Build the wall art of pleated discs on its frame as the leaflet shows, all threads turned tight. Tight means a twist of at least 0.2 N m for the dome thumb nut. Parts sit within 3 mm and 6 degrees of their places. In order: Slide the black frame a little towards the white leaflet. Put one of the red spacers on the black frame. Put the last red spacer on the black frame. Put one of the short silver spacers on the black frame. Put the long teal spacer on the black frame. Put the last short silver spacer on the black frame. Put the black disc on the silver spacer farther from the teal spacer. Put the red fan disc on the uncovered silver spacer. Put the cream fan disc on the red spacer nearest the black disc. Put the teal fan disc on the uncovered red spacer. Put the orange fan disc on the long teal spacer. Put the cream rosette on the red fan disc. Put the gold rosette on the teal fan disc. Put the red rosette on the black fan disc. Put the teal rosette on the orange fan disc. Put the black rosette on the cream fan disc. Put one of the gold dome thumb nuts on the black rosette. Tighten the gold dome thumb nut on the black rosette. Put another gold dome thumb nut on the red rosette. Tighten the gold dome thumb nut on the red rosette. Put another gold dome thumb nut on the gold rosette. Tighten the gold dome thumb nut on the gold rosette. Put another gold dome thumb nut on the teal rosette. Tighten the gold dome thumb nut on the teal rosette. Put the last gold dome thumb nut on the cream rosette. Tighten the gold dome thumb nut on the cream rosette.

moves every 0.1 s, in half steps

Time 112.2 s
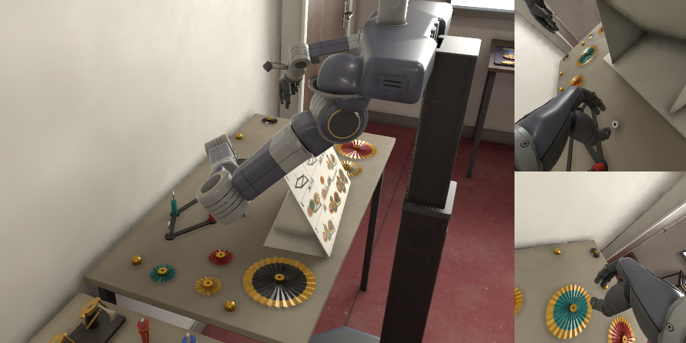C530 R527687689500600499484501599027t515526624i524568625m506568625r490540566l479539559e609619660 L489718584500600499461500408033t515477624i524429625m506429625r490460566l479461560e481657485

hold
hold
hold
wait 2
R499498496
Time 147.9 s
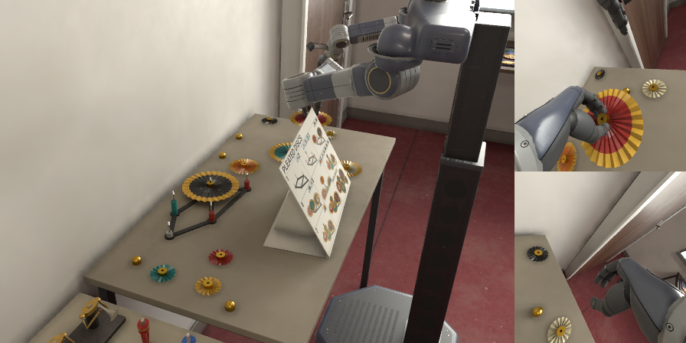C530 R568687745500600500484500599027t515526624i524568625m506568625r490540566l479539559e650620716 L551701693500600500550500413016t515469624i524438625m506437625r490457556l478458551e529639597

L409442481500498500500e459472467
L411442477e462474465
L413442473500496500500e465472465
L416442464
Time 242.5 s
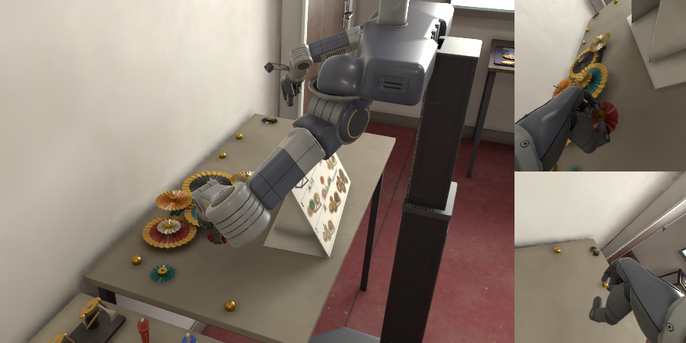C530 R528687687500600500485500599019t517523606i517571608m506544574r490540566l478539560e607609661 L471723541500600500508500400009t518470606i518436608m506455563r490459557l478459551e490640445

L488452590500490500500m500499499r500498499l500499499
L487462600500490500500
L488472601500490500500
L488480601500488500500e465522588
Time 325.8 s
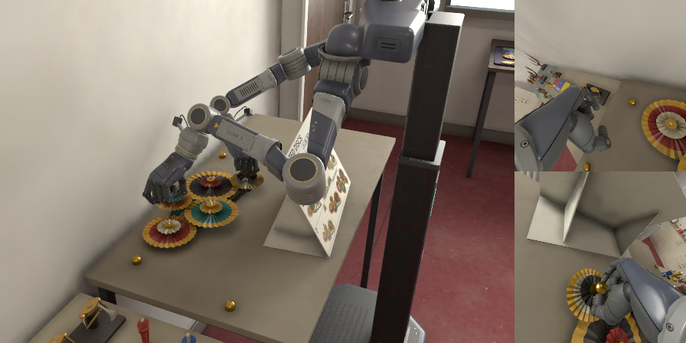C530 R491722621500600500564500423011t517528606i518566607m507544570r490540562l479540556e533645674 L442687528501600500584499555019t516477607i517429608m506457574r490460566l479461559e525650494

R504500502501550502500i501493498m500500497l500500498e526506550
R502500503501584502500m500500497r500500497l500500498
R503500505498600501500m500500497l500500498e569524584
R503500505498600501500m500500497r500501497l500501498
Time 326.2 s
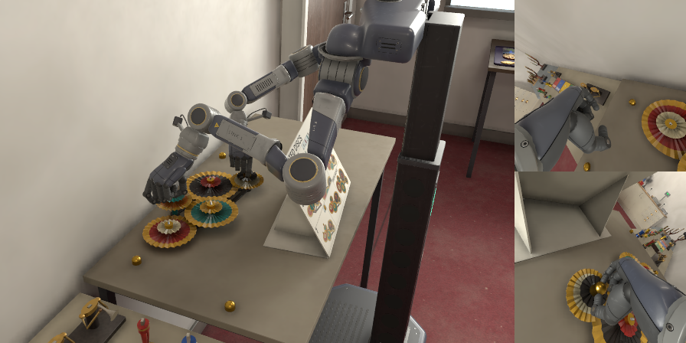C530 R491722622500600501517501401011t517528606i518565607m507544567r490540560l479540554e543648689 L442687528501600500584499555019t516477607i517429608m506457574r490460566l479461559e525650494

R502500503498590501500e556506556
R502500503500582500500t502507497m500500497r499501498l500501498
R502500503500574500500
R504500502498566501500e527508518
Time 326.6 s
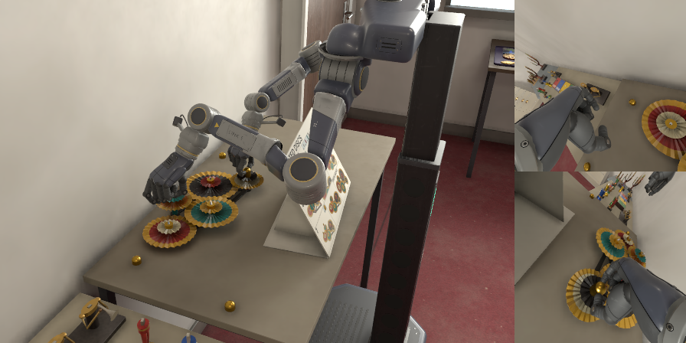C530 R491722623500600501450500413011t517529606i518565607m507544563r490541557l478541552e552647699 L442687528501600500584499555019t516477607i517429608m506457574r490460566l479461559e525650494

R506500501498564501500m500501499r500501499l500501499e538536504
R504500499499566498500
R503500501500550500500
R503500501500524500500
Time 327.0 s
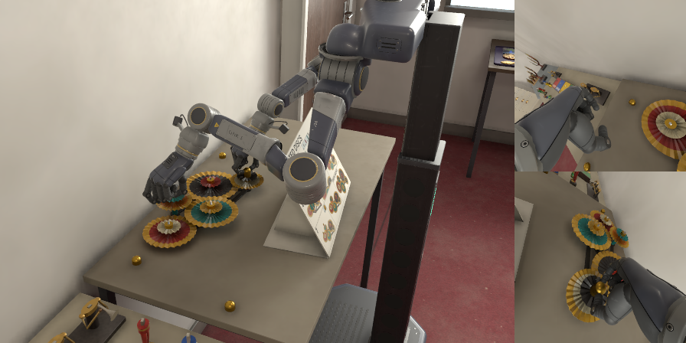C530 R491722623499600500420499440012t517529606i517565607m507545562r490542556l478542551e561656698 L442687528501600500584500555019t516477607i517429608m506457574r490460566l479461559e525650494

hold
hold
Rr500501499
R502500499500498500500t501503499i501497499r500501500
R502500499500492500500t500499500i500500501r500499500
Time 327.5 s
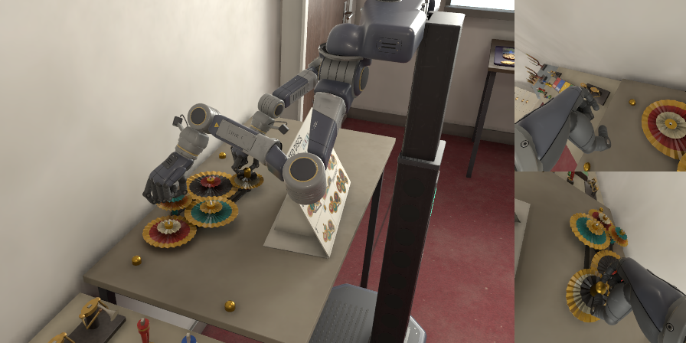C530 R491722623500600500420500440012t517529606i518565607m507545562r490542556l478542551e562657698 L442687528501600500584500555019t516477607i517429608m506457574r490460566l479461559e525650494

R502500499500470500500t500498500i500502500r500499500
R502500499502446499500t499497500i499503500
R500500500503438501500t499496500i499504499
R498498501501436502500
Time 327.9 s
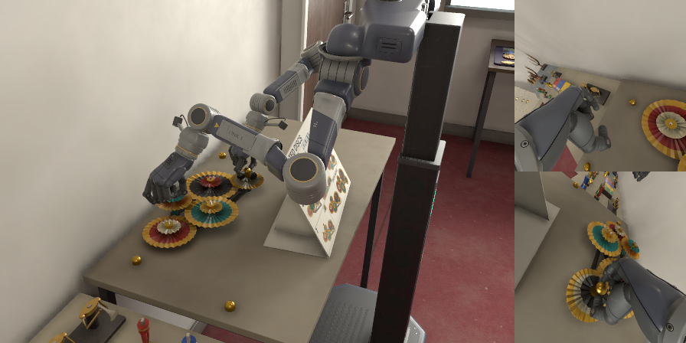C530 R491722622500600501444501417017t516525606i517569607m507545562r490542556l478542551e553647700 L442687528501600500584499555019t516477607i517429608m506457574r490460566l479461559e525650494

R502498499500430500500t500498500m500499504r500500503l500499501
R503498498497424499500m500499506r500499503l501498505
R505498497497414499500m500500506r500499507l500499504
R505498497500402500500m500500506l500499503e437492434
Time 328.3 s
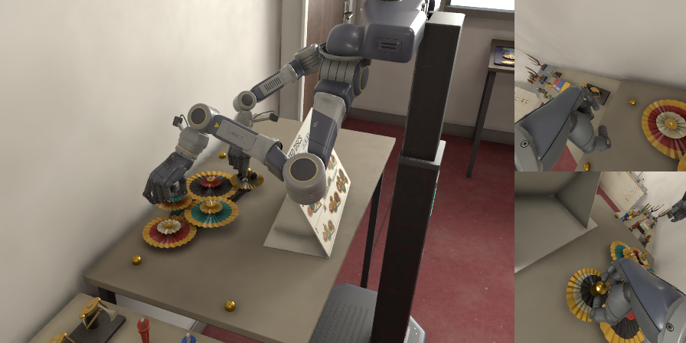C530 R491722622500600500499500400019t516523606i517570607m507544568r490541560l478540554e546648692 L442687528501600500584500555019t516477607i517429608m506457574r490460566l479461559e525650494

R505498497501394502500m500500505r500499504l501498503
R503496498500392500500m500499504r500500502l501498503
R504498499500416500500r500500502e444476415
R504498499500460500500m500500502r500500502l500500502
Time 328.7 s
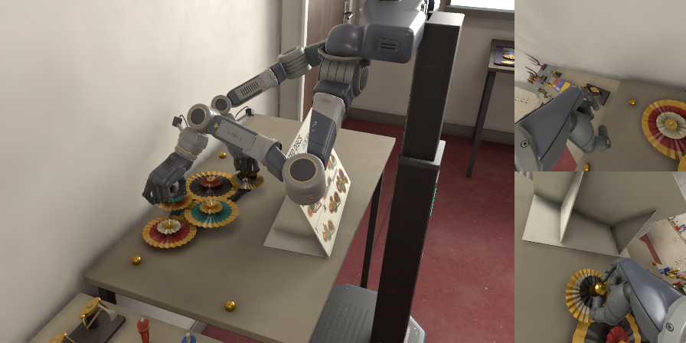C530 R491722621500600500566500425019t516523606i517571607m507543573r490540564l479538558e532644674 L442687527501600500584499555019t516477607i517429608m506457574r490460566l479461559e525650494

hold
Rl500501501
Rl500501501
hold
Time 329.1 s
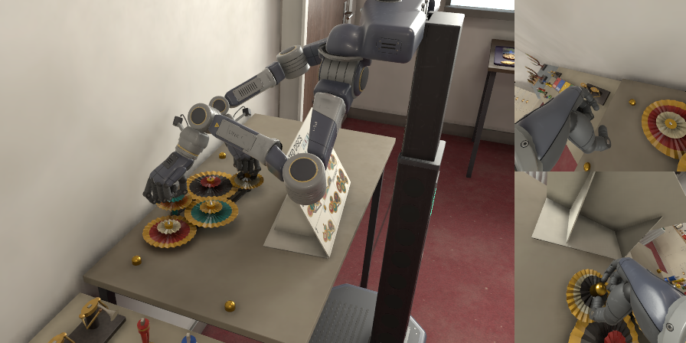C530 R491722621500600500569500428019t516523606i517571607m507544575r490540566l479539559e531643673 L442687528501600500584500555019t516477607i517429608m506457574r490460566l479461559e525650494

hold
hold
R503500501
hold
hold
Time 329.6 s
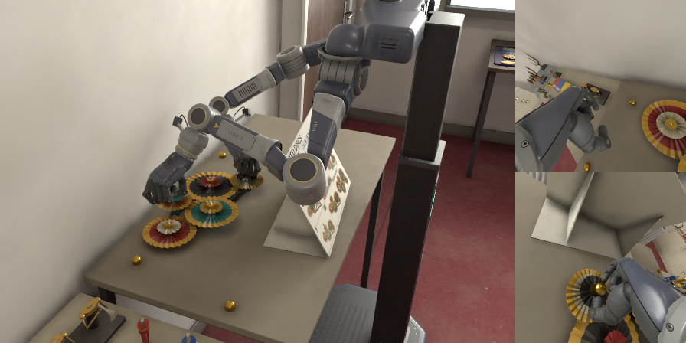C530 R491722621500600500569500428019t516523606i517571607m507544575r490540566l479539560e531643673 L442687528501600500584499555019t516477607i517429608m506457574r490460566l479461559e525650494

hold
R501498502500502500500t501508500i501492501
R502496503500504500500t501506500i500499500
R504496502498506501500t501503499i501497499m500500498r500500499l500500499
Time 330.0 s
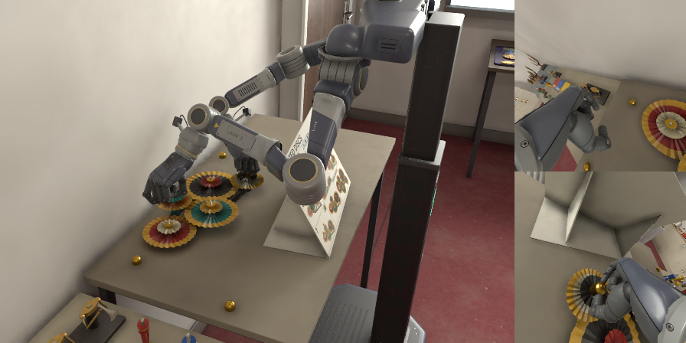C530 R491722621500600500568500426013t517528607i517568608m507544575r490540566l479539560e531643673 L442687527501600500584499555019t516477607i517429608m506457574r490460566l479461559e525650494

R503498501498506501500t500497499i500498499m499500500r500501500
R503500501500506500500t500501499i501495499m500500499r500501499
R504498502500512500500t500505498i501493498m500500497r500500497l501500497
R502498503501548502500i501493497r500500497
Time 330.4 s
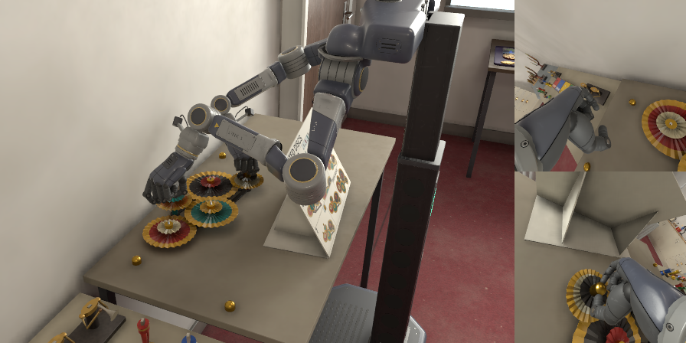C530 R491722621500600500560500420012t517527606i518564607m506544572r490540564l479539557e533644675 L442687527501600500584499555019t516477607i517429608m506457574r490460566l479461559e525650494

R501500504501584502500t501507498i501492497m500500497r500500497e555520579
R502500506498602501500i501492498m500500497r500500497l501501498
R502500506498604501500t501506498i501493498m500500497l500501498e567512576
R501500504500594500500i501492497m500500497r500500497l500500498
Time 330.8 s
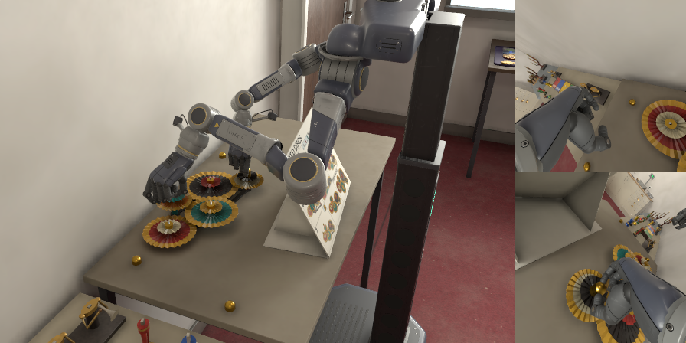C530 R491722622499600501489500401011t517528606i518565607m506544568r491540560l479540555e546648693 L442687528501600500584500555019t516477607i517429608m506457574r490460566l479461559e525650494

R502500503500582500500m500500497l500500498
R502500503500572500500m500500497r500501497l500501498
R504500502497566499500m500500497l500501498e524502518
R504500502497564499500e535532506
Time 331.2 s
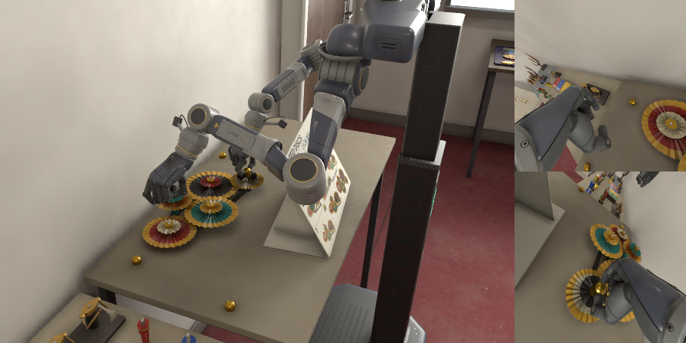C530 R491722623500600500440500420011t517528606i518565607m506544564r491541557l479541552e553647700 L442687527501600500584499555019t516477607i517429608m506457574r490460566l479461559e525650494

R506500501500564500500m500501498r499501499l500501499
R503500501500548500500
R503500501500524500500
Rr500501499
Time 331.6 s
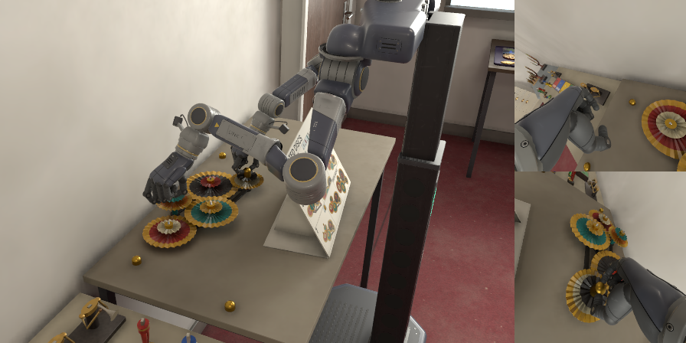C530 R491722623499600500420499440012t517528606i517565608m506545563r490542557l478542551e560656699 L442687528501600500584500555019t516477607i517429608m506457574r490460566l479461559e525650494

R500500500
Rt501505498
R503500501500498500500t500503499i500496499
R503500501500496500500t499500500i500501500
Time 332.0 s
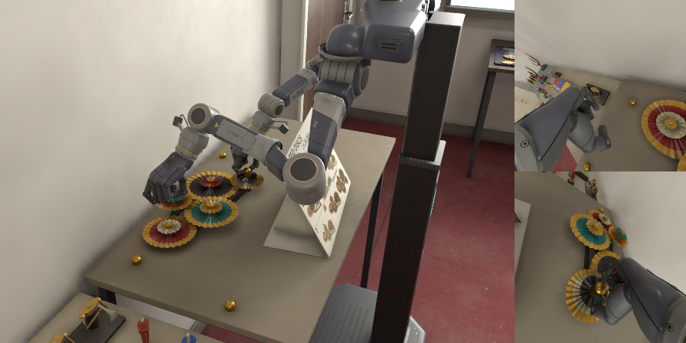C530 R491722623500600500420499440012t517528607i517565608m506545563r490543556l478542551e560656699 L442687528501600500584500555019t516477607i517429608m506457574r490460566l479461559e525650494

R502500499500478500500t500498500i500502500r500499500
R502502499502454499500t500497501i500503500
R500500500502442499500t500495501i500504500
R498498501500440500500t499496500
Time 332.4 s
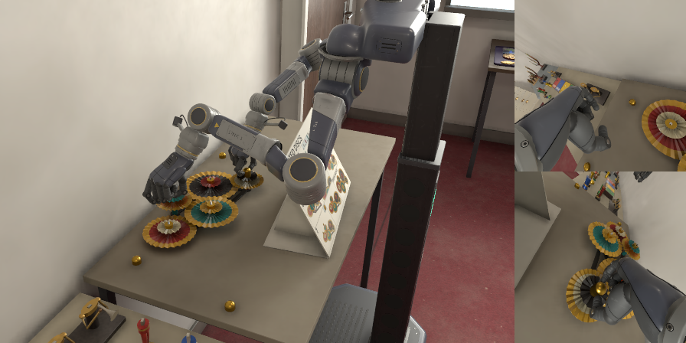C530 R490722623500600501445501416018t517524607i517569608m506545563r490542556l478542551e553646700 L442687528501600500584499555019t516477607i517429608m506457574r490460566l479461559e525650494

R500498500498436501500t499498499m500499503r500499502l500499502
R503498498498426501500t500500499m500499506r500499506l501498503
R505498497500416500500l501497504
R505500497500406500500m500500506l500499505
